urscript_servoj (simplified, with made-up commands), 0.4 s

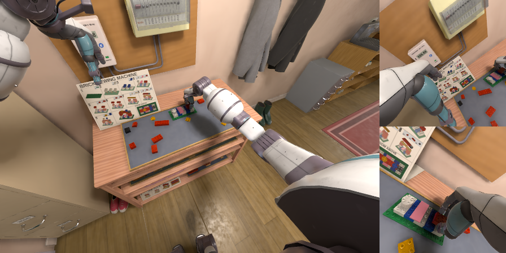R joints 51 30 -30 80 30 -64 17, 838 -266 834, 0 0 -100, 100 10 0, 25, tips 22 36 153, 33 81 154, 9 82 154. L joints 87 39 -49 115 52 -105 55, 688 129 1249, 0 0 -100, -100 0 0, 119, tips 22 14 152, 30 -130 154, 6 -130 154. Torso joints 528. Camera 149 -25 1497, 59 -21 -78, -33 -94 0
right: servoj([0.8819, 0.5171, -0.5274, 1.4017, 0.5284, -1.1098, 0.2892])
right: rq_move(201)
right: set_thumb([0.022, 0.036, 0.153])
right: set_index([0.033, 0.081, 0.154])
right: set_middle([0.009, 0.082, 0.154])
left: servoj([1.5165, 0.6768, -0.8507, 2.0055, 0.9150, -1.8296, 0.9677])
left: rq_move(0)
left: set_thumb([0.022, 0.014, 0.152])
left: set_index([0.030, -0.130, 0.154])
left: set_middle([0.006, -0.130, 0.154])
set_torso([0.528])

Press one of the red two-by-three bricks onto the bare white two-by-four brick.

right: servoj([0.8772, 0.5090, -0.5305, 1.3788, 0.5228, -1.0875, 0.2835])
right: rq_move(232)
right: set_thumb([0.026, 0.069, 0.140])
right: set_index([0.031, 0.063, 0.148])
right: set_middle([0.008, 0.065, 0.147])
left: servoj([1.5170, 0.6749, -0.8519, 2.0004, 0.9138, -1.8280, 0.9653])
